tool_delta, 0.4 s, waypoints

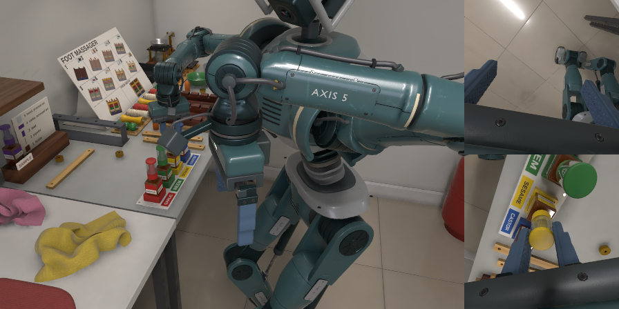R -181 624 1083, -3 100 6, -90 0 -44, 29. L 5 380 458, 0 100 0, -25 0 97, 110. Base. Camera 753, 0 53 85, 100 -1 0

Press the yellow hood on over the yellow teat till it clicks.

R499500502499506482495 L500500500 B500500500
